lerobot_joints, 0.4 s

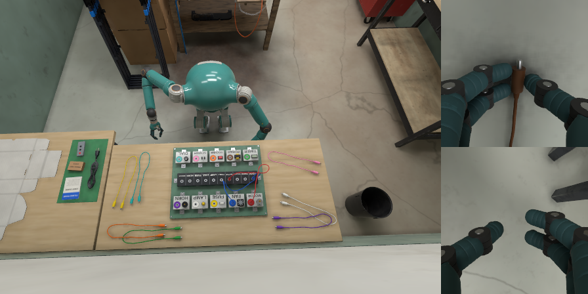R joints -32 46 34 135 52 -38 58, 279 -471 335, 45 0 -89, 59 -75 30, 21, tips 0 -20 146, 12 19 147, -12 18 146. L joints 67 51 -74 76 44 -45 33, 418 265 17, 0 0 -100, -90 44 0, 12, tips 0 18 146, 12 -11 146, -12 -11 147. Torso joints 33. Base. Camera 1056 42 1951, -38 1 -93, 4 100 -1
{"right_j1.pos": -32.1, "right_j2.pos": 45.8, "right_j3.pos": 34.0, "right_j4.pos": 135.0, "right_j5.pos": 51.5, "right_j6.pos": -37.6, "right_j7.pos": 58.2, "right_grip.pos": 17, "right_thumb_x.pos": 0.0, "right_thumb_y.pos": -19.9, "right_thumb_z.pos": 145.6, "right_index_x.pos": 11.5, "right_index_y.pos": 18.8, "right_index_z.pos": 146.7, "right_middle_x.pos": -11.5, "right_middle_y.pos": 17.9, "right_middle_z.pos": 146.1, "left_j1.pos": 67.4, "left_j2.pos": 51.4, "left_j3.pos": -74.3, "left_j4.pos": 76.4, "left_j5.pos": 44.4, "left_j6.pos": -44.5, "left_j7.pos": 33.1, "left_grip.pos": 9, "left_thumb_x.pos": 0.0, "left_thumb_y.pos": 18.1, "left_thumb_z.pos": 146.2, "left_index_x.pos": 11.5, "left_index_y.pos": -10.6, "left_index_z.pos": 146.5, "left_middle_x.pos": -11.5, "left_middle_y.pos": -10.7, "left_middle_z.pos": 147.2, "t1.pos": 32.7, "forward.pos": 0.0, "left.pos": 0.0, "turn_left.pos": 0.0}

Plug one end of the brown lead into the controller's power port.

{"right_j1.pos": -32.2, "right_j2.pos": 45.8, "right_j3.pos": 34.0, "right_j4.pos": 135.0, "right_j5.pos": 51.5, "right_j6.pos": -37.5, "right_j7.pos": 58.2, "right_grip.pos": 17, "right_thumb_x.pos": 0.0, "right_thumb_y.pos": -19.9, "right_thumb_z.pos": 145.5, "right_index_x.pos": 11.5, "right_index_y.pos": 18.9, "right_index_z.pos": 146.7, "right_middle_x.pos": -11.5, "right_middle_y.pos": 17.9, "right_middle_z.pos": 146.1, "left_j1.pos": 67.1, "left_j2.pos": 52.0, "left_j3.pos": -74.1, "left_j4.pos": 77.3, "left_j5.pos": 44.0, "left_j6.pos": -44.6, "left_j7.pos": 33.5, "left_grip.pos": 0, "left_thumb_x.pos": 0.0, "left_thumb_y.pos": -1.9, "left_thumb_z.pos": 138.0, "left_index_x.pos": 11.5, "left_index_y.pos": 2.7, "left_index_z.pos": 141.6, "left_middle_x.pos": -11.5, "left_middle_y.pos": 1.2, "left_middle_z.pos": 142.0, "t1.pos": 32.6, "forward.pos": 0.0, "left.pos": -0.1, "turn_left.pos": 0.0}
